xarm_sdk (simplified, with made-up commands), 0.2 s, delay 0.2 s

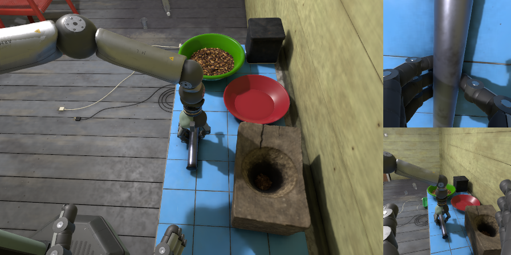R 551 29 474, 20 98 -7, 98 -19 9, 126, tips 0 -75 145, 23 74 147, 0 74 147, -23 74 147. L 604 449 20, -1 -5 -100, 100 0 -1, 25, tips 0 21 144, 23 -21 146, 0 -21 147, -23 -21 147. Camera 660 -28 791, -7 55 -83, 100 6 -5
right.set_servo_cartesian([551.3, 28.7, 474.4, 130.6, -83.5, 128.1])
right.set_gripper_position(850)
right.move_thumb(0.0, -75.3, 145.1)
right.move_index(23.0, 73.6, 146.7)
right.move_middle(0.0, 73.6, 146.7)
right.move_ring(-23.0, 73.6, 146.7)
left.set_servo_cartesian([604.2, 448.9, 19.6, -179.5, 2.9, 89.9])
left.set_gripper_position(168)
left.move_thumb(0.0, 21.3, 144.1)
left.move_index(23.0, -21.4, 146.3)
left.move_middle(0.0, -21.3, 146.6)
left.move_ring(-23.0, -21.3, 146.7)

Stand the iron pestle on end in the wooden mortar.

right.set_servo_cartesian([549.5, 27.4, 475.3, 128.9, -83.5, 129.8])
left.set_servo_cartesian([605.3, 447.9, 39.2, -179.9, 3.1, 89.9])
left.set_gripper_position(65)
left.move_thumb(0.0, -3.4, 132.7)
left.move_index(23.0, -7.9, 142.2)
left.move_middle(0.0, -5.4, 141.4)
left.move_ring(-23.0, -5.2, 141.7)
